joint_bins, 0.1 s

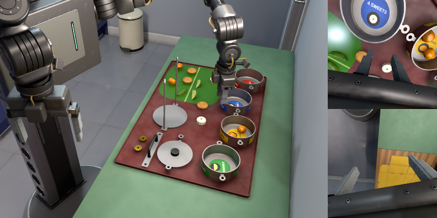R joints 147 30 -126 118 -65 41 -139, 441 -241 361, 0 0 -100, 76 65 0, 110. L joints 107 53 -124 99 -68 6 1, 503 431 93, 0 0 -100, 73 -69 0, 40. Torso joints 741. Base. Camera 950 -485 867, -48 60 -64, 78 63 1

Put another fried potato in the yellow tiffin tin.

128 128 128 128 128 128 128 255 132 140 125 141 125 122 109 93 128 128 128 128
